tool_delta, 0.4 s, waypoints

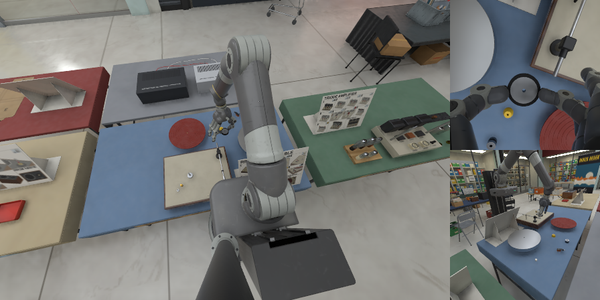R -3 823 559, 10 96 -25, -88 -3 -47, 43, tips 0 -36 158, 30 95 176, 0 30 160, -30 95 176. Base. Head -10 63. Camera 1026, 0 89 45, 100 0 0

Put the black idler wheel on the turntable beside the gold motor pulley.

R540587498490501532485t500504498i500500500m500493497r500500500 B500500500
